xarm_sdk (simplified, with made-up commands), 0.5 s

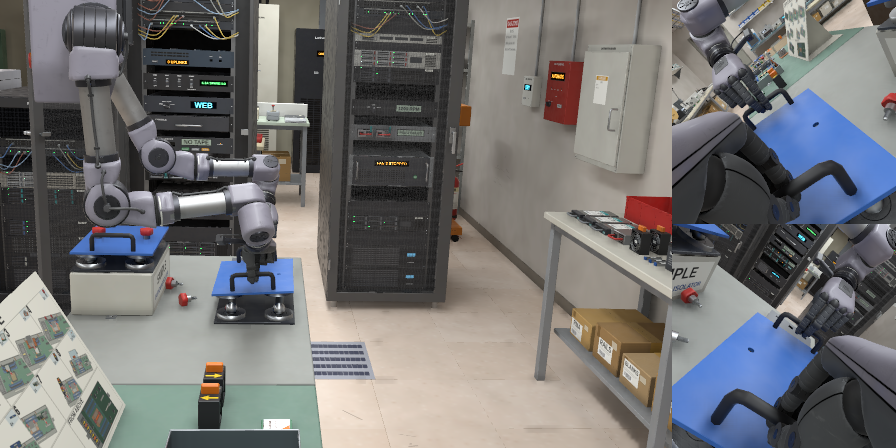R 388 -118 118, 5 20 -98, 26 95 20, 0, tips 15 40 123, 21 50 126, 5 45 122, -12 43 55, -28 40 51. L 450 115 118, -5 -19 -98, 25 95 -20, 0, tips 15 -43 123, 21 -52 125, 5 -47 122, -12 -43 56, -28 -40 51. Base. Camera 28 -1802 668, 31 92 -23, 95 -31 4
right.set_servo_cartesian([387.7, -117.8, 117.9, 168.3, -0.2, 164.9])
right.set_gripper_position(0)
right.move_thumb(14.7, 40.3, 123.2)
right.move_index(20.7, 50.4, 125.5)
right.move_middle(5.0, 45.4, 122.4)
right.move_ring(-11.8, 43.1, 55.3)
right.move_little(-27.7, 39.8, 50.5)
left.set_servo_cartesian([449.9, 115.0, 117.9, -168.5, 0.2, 165.0])
left.set_gripper_position(0)
left.move_thumb(15.0, -42.7, 123.1)
left.move_index(20.8, -51.6, 125.0)
left.move_middle(5.0, -46.8, 122.3)
left.move_ring(-11.8, -43.1, 55.9)
left.move_little(-27.8, -40.3, 50.6)
base.move(0.0, 0.0, 0.0)

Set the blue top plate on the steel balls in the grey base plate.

right.set_servo_cartesian([394.2, -115.4, 106.1, 168.3, -0.2, 165.4])
right.set_gripper_position(2)
right.move_thumb(21.4, 76.8, 101.5)
right.move_index(18.7, 26.0, 112.8)
right.move_middle(5.0, 32.4, 112.4)
right.move_ring(-11.6, 42.7, 55.6)
right.move_little(-27.5, 39.9, 50.5)
left.set_servo_cartesian([454.4, 119.0, 106.3, -168.5, 0.2, 165.5])
left.move_thumb(21.1, -76.9, 104.0)
left.move_index(18.8, -29.0, 113.1)
left.move_middle(5.0, -31.8, 111.3)
left.move_ring(-11.7, -43.2, 55.9)
left.move_little(-27.5, -40.0, 51.0)
